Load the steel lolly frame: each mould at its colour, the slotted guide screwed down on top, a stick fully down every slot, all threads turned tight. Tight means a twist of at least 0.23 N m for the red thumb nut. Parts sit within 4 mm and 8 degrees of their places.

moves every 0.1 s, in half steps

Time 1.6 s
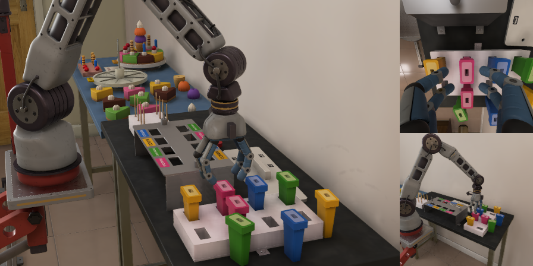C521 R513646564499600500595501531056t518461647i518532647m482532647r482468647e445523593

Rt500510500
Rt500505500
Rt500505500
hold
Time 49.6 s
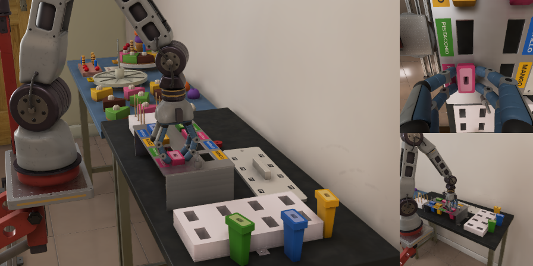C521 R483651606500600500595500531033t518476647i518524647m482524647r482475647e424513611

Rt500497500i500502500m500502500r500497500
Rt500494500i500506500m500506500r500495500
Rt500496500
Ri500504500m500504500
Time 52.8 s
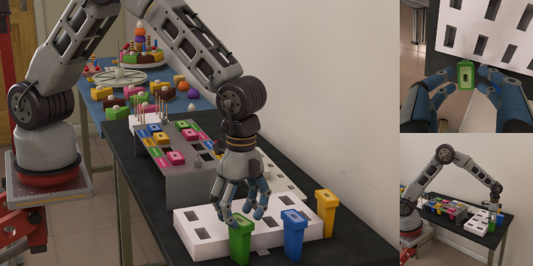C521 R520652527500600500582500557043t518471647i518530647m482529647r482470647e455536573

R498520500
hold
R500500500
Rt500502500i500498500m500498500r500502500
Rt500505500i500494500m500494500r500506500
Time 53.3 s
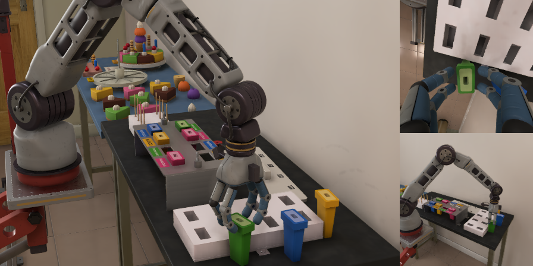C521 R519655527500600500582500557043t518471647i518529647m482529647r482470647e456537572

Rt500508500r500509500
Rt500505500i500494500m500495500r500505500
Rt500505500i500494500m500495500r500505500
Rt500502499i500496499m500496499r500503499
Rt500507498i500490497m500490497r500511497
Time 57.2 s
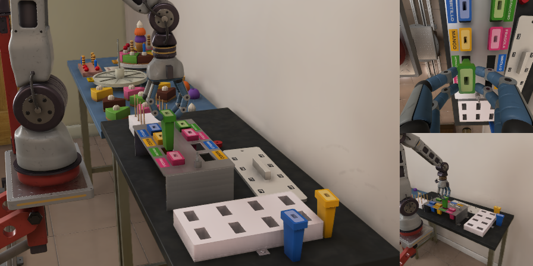C521 R477628624500600500595500531029t518478646i518523646m482523646r482478647e400510614

hold
R500510500
R498524500
R500544500
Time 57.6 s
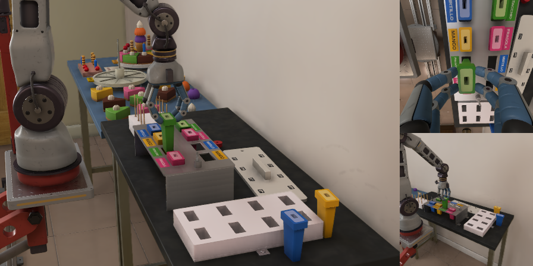C521 R477631624500600500595500531029t518478646i518523646m482523646r482478647e402510614

R500556500
R500566500
R500566500
R500558500
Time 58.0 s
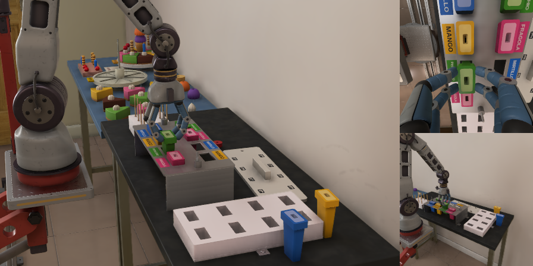C521 R477645624500600500595500531029t518478646i518523646m482523646r482478647e412511615

R500544500
R500530500
R500522500
R498512500
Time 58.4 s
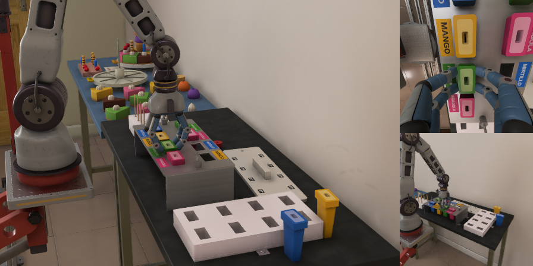C521 R477651624500600500595500531029t518478646i518523646m482523646r482478647e419512616

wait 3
R500500500t500506498i500491497m500491497r500510497
Rt500499500i500499500m500499500r500501500
R500498500i500501500m500501500r500499500
hold
R500498500t500499500i500501500m500501500r500499500
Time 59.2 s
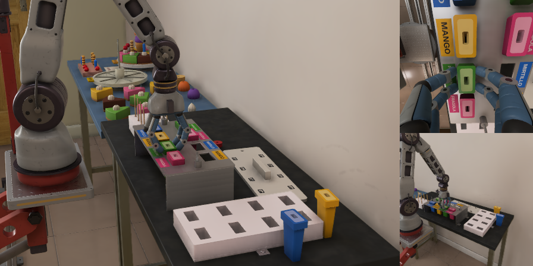C521 R477651624500600500595500531032t518476646i518525647m482525647r482476647e419512616

hold
Rt500495500i500505500m500505500r500495500
Rt500495500r500494500
Rr500495500
R500492500
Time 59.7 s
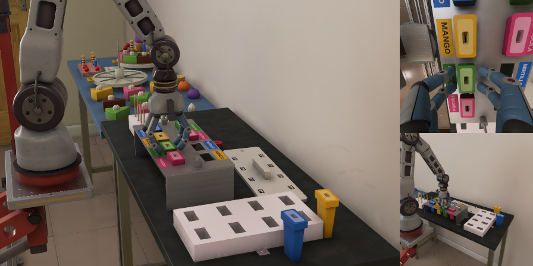C521 R477650624500600500595500531042t518471647i518529647m482529647r482471647e419512616

R500478500
R506462497
R518452488
R536458473500502500500
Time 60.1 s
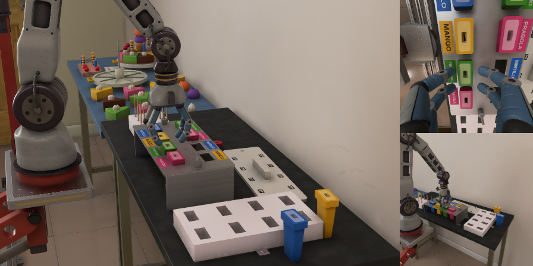C521 R478644623500600500595500531043t518471647i518530647m482530647r482470647e414511615

R559474456
R576490444
R585496437500502500500
R590498434
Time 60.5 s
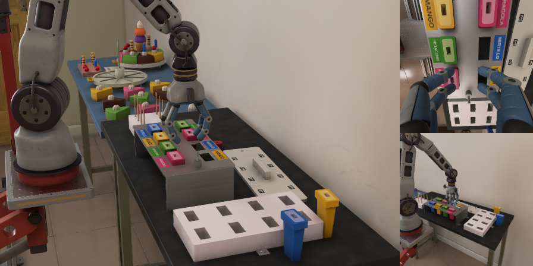C521 R492640613500600501596500529043t518471647i518530647m482530647r482470647e422513613

R592500432498502500500
R592500432498502500500
R590500432
R590500432500504498500
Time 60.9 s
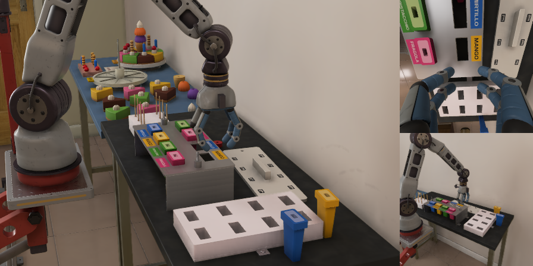C521 R511640599500600501596500528043t518471647i518530647m482530647r482470647e438518608

R592500432
R592500432498502500500
R592500432498502500500
R590500434
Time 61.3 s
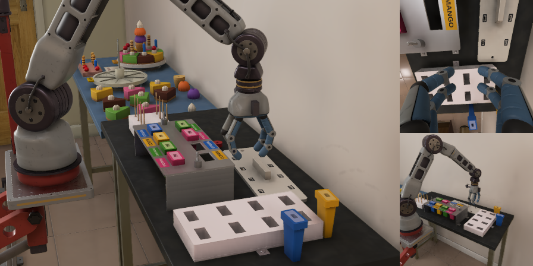C521 R530640585500600500596500526043t518471647i518530647m482530647r482470647e452526601

R590500434
R592500434498502500500
R592500432498504500500
R592500432
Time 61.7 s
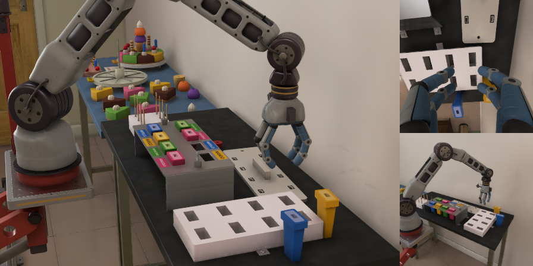C521 R549640571499600500597501525043t518471647i518530647m482530647r482470647e466537594

R590502432500502498500
R585510437500502498500
R577522442
R558532458
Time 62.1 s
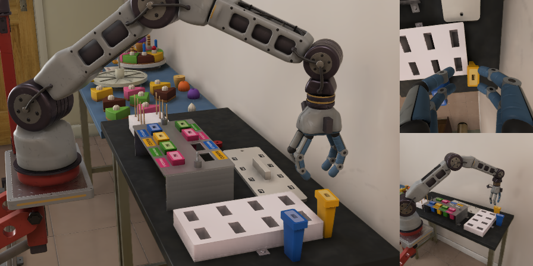C521 R566642558500600501597500523043t518471647i518530647m482530647r482470647e479553586

R534534476
R513526492
hold
R500504500500502500500
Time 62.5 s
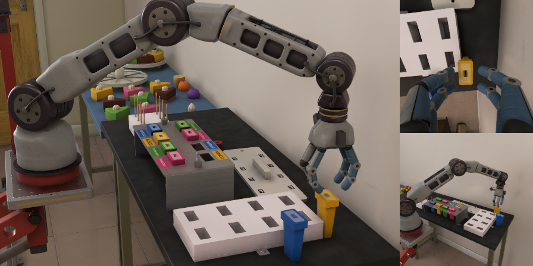C521 R570648555500600500597500523043t518471647i518530647m482530647r482470647e483560584

hold
R500500500
R500506500
R498522502
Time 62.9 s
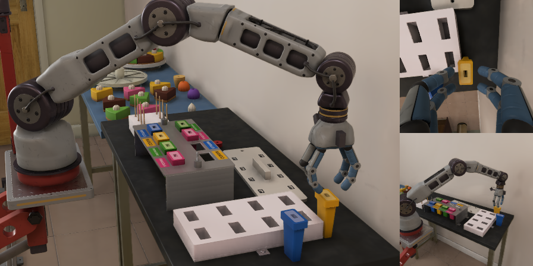C521 R570648555500600500597500523043t518471647i518530647m482530647r482470647e483560584

R498534502
R500536502
R500528500
R500514500
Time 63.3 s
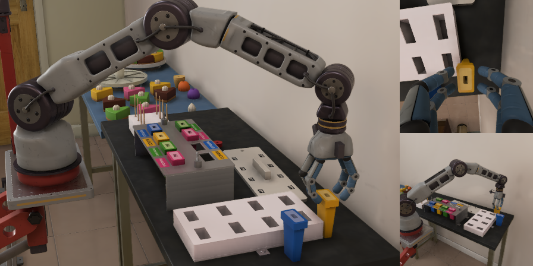C521 R570655555500600500597500523043t518471647i518530647m482530647r482470647e485562584

hold
hold
Rt500503500i500496500m500496500r500504500
Rt500507500i500492500m500493500r500506500
Ri500494500m500490500
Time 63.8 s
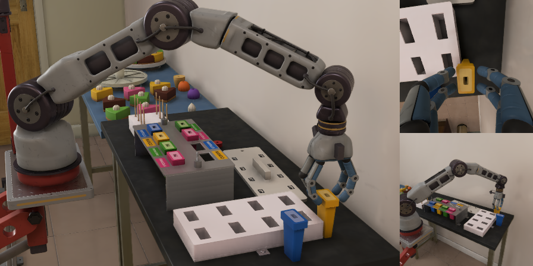C521 R570655555500600500597500523038t518473647i518527647m482527647r482473647e485562584

Rt500505500i500494500m500495500r500506500
Rt500501500i500498500m500495500r500506500
Rt500504499i500494498m500495498r500506498
Rt500509497i500487496m500488496r500512496
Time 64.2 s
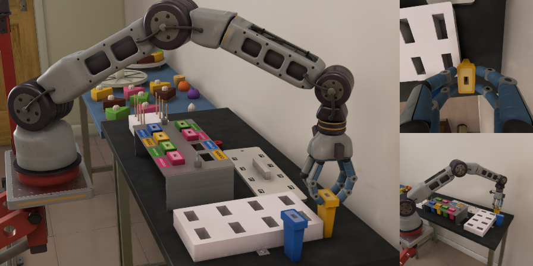C521 R570655555500600500597500523031t518477647i518523647m482523647r482477647e485562584

Rt500513495i500481493m500481493r500518493
Rt500513495i500481493m500481493r500519493
hold
Rt500512496r500518494
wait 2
R500484500
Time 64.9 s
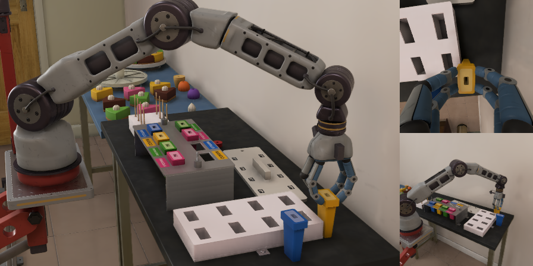C521 R570655555500600500597500523029t518478646i518522646m482522646r482478646e485562584

R500464500
R500434500
R498412502
R493394505
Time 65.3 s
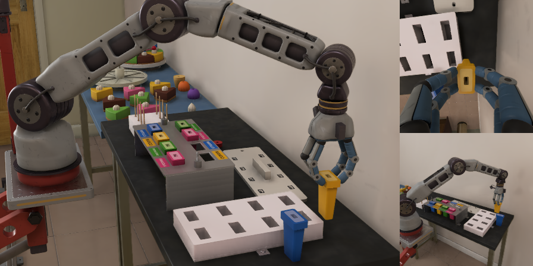C521 R570640555500600500597500523029t518478646i518522646m482522646r482478646e482558585

R486388512
R470396526
R450412542500498500500
R431438559
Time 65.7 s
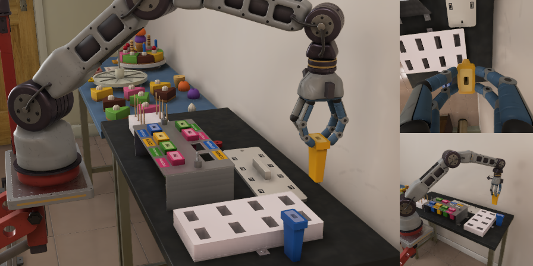C521 R562621561500600500597500523029t518478646i518522646m482522646r482478646e474547589

R422462570500496500500
R413482575
R411494575500496500500
R411498577
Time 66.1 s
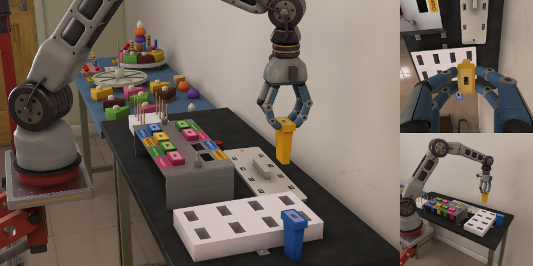C521 R545618577501600500597499526029t518478646i518522646m482522646r482478646e458530598

R411500577500496502500
R411500577
R413500575
R413498575502498500500
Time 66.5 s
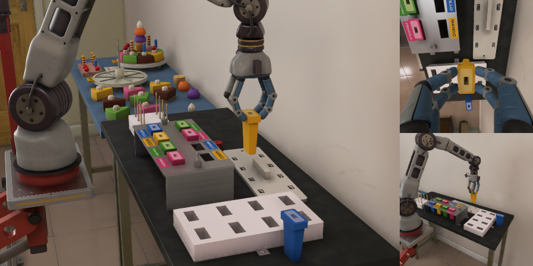C521 R527618592500600499596500527029t518478646i518522646m482522646r482478646e442520606

R411500577502496500500
R411502577
R415510573500496502500
R429526561
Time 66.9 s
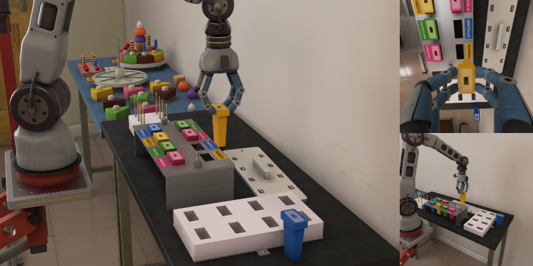C521 R509619607500600499595500530029t518478646i518522646m482522646r482478646e425514612

R445542547
R468546528502498500500
R486540512
R497524504
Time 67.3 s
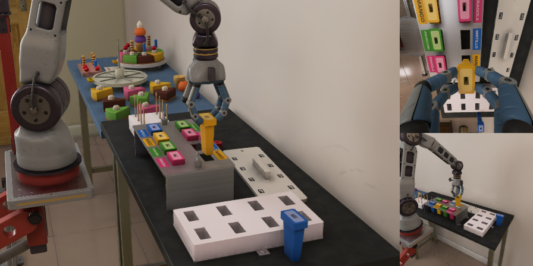C521 R503628613500600500595500531029t518478646i518522646m482522646r482478646e423513613

hold
hold
hold
R498510500
R498524500500498500500
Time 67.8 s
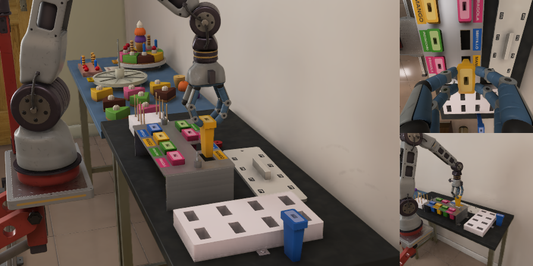C521 R503629613500600500595500531029t518478646i518522646m482522646r482478646e424513613

R498542500
R502554500
R500566500
R500568500
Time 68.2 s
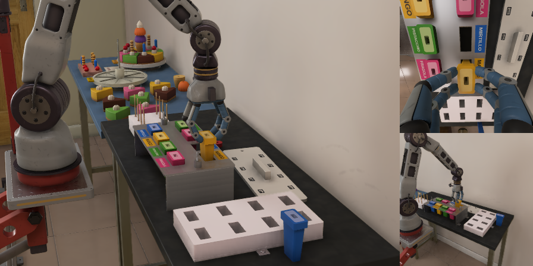C521 R503641613500600500595500532029t518478646i518522646m482522646r482478646e430515613

R500558500
R500544500
R500530500
R500522500
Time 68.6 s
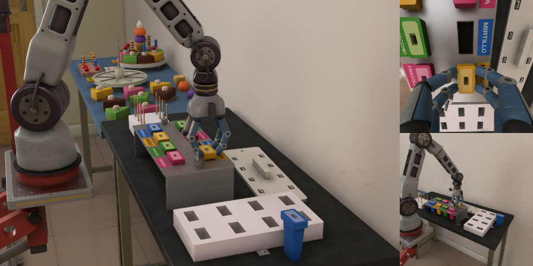C521 R503650613500600500595500532029t518478646i518522646m482522646r482478646e437518613

R500512500
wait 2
Rt500509498i500486496m500486496r500514496
R500498500t500503499i500495499m500495499r500505499
R500496500t500499500i500501500m500501500r500499500
hold
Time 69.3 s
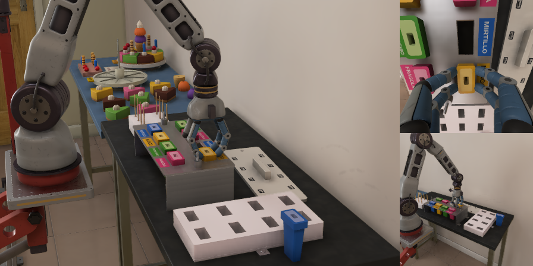C521 R503651613500600500595500532031t518477646i518523647m482523647r482476647e438518613

Ri500501500m500501500
Rt500499500r500499500
Rt500497500i500502500m500503500r500497500
Rt500494500i500506500m500506500r500494500
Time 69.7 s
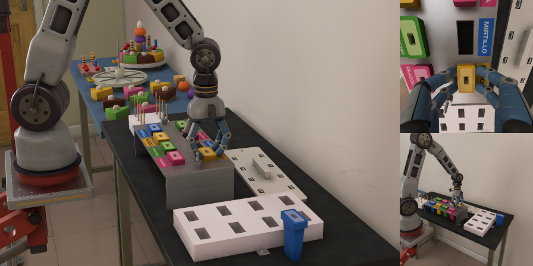C521 R503651613500600500595500532034t518475646i518525647m482524647r482475647e438518613

Ri500505500m500505500r500496500
R500492500t500498500
R500478500
R503462492
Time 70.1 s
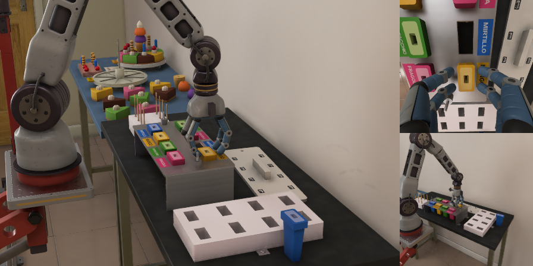C521 R503649613500600500595500532043t518471647i518529647m482529647r482471647e437517613

R511452481
R522456459
R535472436
R546490415500498500500
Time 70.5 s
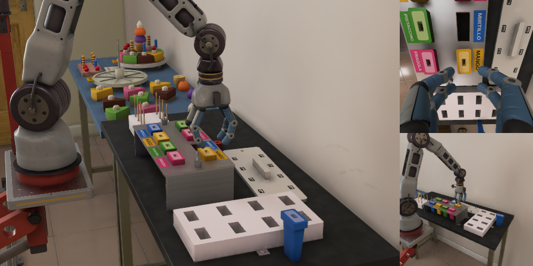C521 R507640605500600500595500532043t518471647i518530647m482529647r482471647e434516611

R553498406
R554500400498498500500
R554500400
R554500400498498500500t500499500
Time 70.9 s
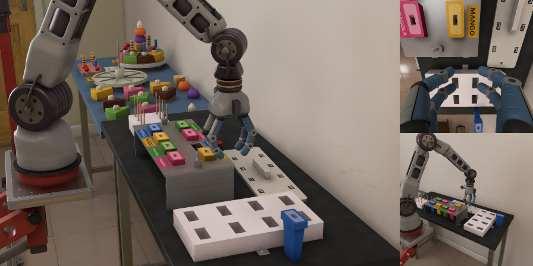C521 R518640585500600500594500533043t518471647i518530647m482529647r482471647e443521603

R556500401
R554500400500498500500
R554500398
R554500398
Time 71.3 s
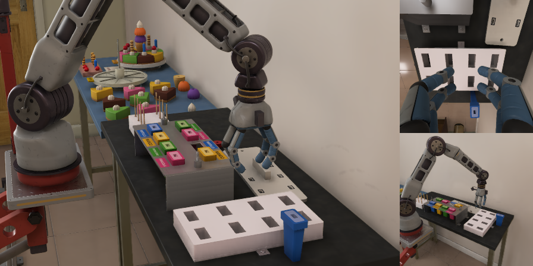C521 R529640565500600501594500534044t518470647i518530647m482529647r482471647e453528593

R556500401498498500500
R556500401
R554502400498498500500
R551510406
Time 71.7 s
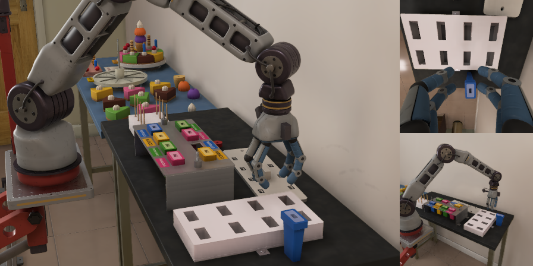C521 R540640544500600500594500535044t518470647i518530647m482529647r482471647e463538582

R546522417
R535530438
R519532462
R510526485498498498500
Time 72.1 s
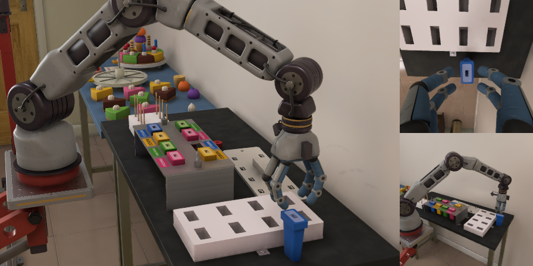C521 R547646531500600500593500535044t518470647i518530647m482529647r482471647e470549574

hold
hold
R500500500500500500500
hold
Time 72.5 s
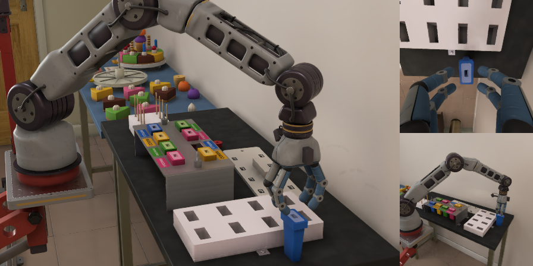C521 R548647530500600500593500536044t518470647i518530647m482529647r482471647e470549573

hold
R500514502
R502530502500502500500
R502538502
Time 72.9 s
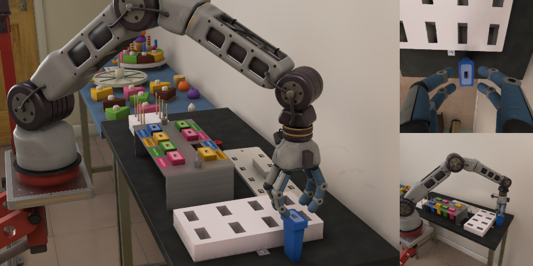C521 R548650531500600500593500536044t518470647i518530647m482529647r482471647e471550573

R500534500
R500520500
R500508500
hold
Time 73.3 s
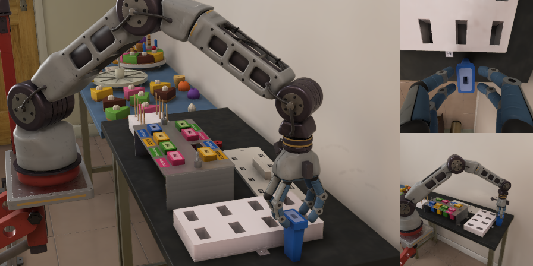C521 R548655531500600500593500535044t518470647i518530647m482529647r482471647e472552572

Rt500502500i500498500m500498500r500502500
R500500500t500505500i500494500m500495500r500506500
Rt500508500
Rt500505500i500494500m500494500r500506500
Rt500505500i500494500m500494500r500506500
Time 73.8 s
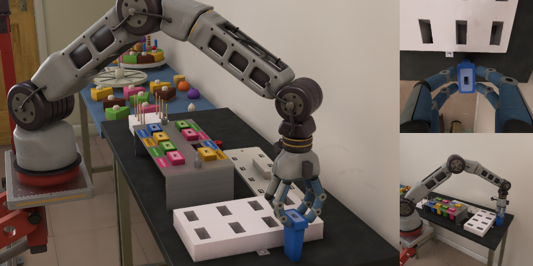C521 R548655531500600500593500535032t518476647i518525647m482525647r482476647e472552572

Rt500499500i500499500m500494500
Rt500505499i500493498m500494498r500507498
Rt500510497i500486495m500487495r500514495
Rt500515495i500481493m500482493r500520492
Rt500513495
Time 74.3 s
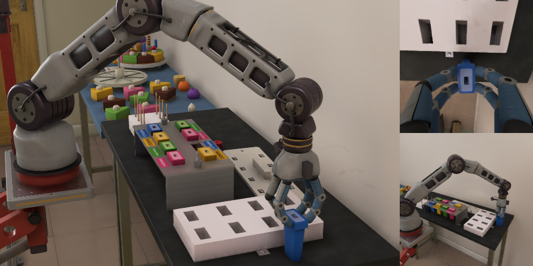C521 R548655531500600500593500535029t518478647i518523646m482523646r482478647e472552572

hold
hold
R500484500
R500464500
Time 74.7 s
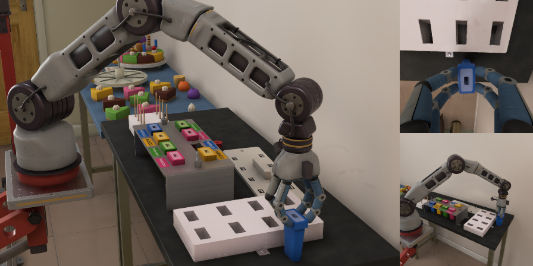C521 R548654531500600500593500535029t518478646i518523646m482523646r482478646e472552572

R500434500
R500412502
R495394507
R492388515
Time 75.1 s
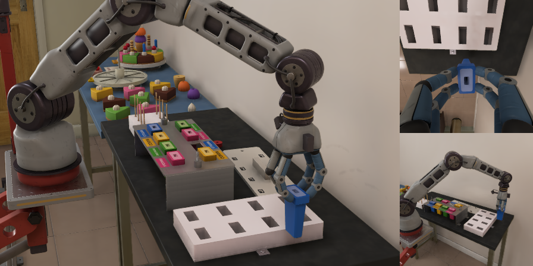C521 R548638531501600500593500536029t518478646i518523646m482523646r482478646e468546575

R481396536
R472412559
R459438581
R451462592502502500500
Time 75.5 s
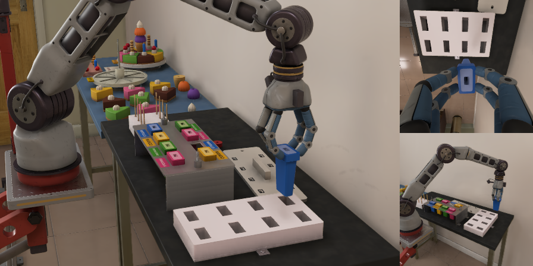C521 R542620542501600499593500536029t518478646i518523646m482523646r482478646e459535583

R448482602
R447494604
R447500604500502502500
R447500604
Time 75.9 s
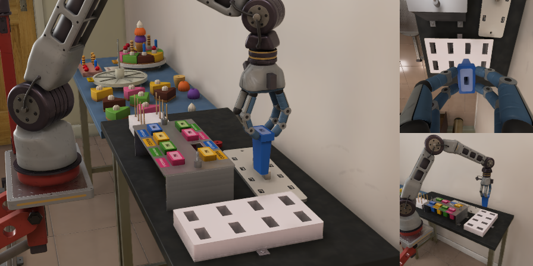C521 R532618563500600500594500534029t518478646i518523646m482523646r482478646e447524595

R447500604
R447498604502502500500
R447498604
R447500604
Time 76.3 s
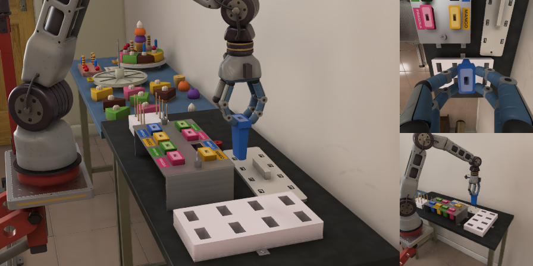C521 R521617584500600500594500533029t518478646i518523646m482523646r482478646e435517605

R447500604
R447500604500502500500
R447498604
R447500604502502500500
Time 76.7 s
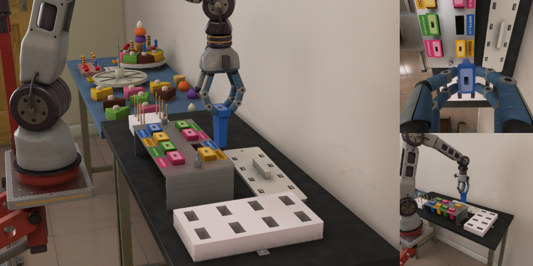C521 R510618606501600499595500532029t518478646i518523646m482523646r482478646e424513612

R448502602
R448510600
R456526585502502500500
R469542566
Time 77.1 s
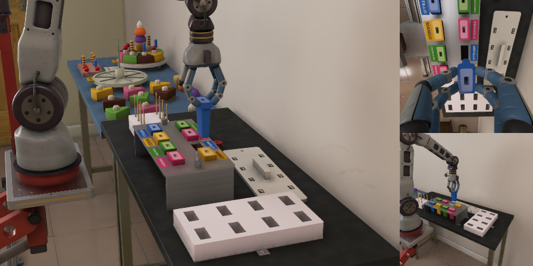C521 R501619624501600500595500531029t518478646i518523646m482523646r482478646e416512616

R483546538
R492540517
R497522504
R500508500
